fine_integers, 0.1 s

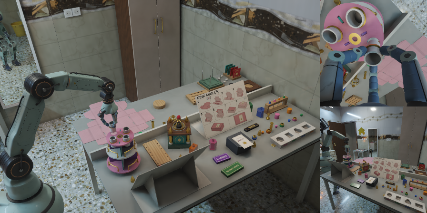R 397 -331 290, -2 0 -100, 73 68 -2, 31, tips 0 -24 147, 20 11 147, -21 12 146. Base. Camera -846 -813 1271, 82 13 -56, 13 -99 -4
39724,-33138,29002,-12400,-28611,118,3060,0,-2352,14660,1974,1061,14665,-2095,1166,14594,0,0,0

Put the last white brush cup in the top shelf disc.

39737,-33157,28225,-12405,-28629,122,1543,0,-1371,14274,1076,378,14211,-1376,659,14289,5,10,-1
